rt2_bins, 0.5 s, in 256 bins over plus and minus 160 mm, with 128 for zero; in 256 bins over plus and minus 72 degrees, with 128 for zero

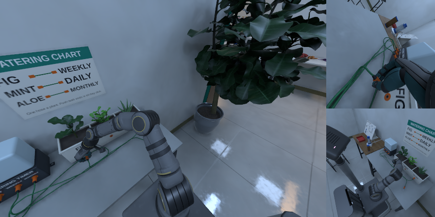R 527 240 62, 27 -1 -96, 1 100 -1, 10, tips 13 27 104, 17 50 106, 3 50 105. Base. Camera 5 103 688, 59 -50 -63, -65 -76 0

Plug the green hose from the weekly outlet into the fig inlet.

0 132 130 125 128 128 128 255 126 124 129 128 130 128 128 129 128 128 128 128
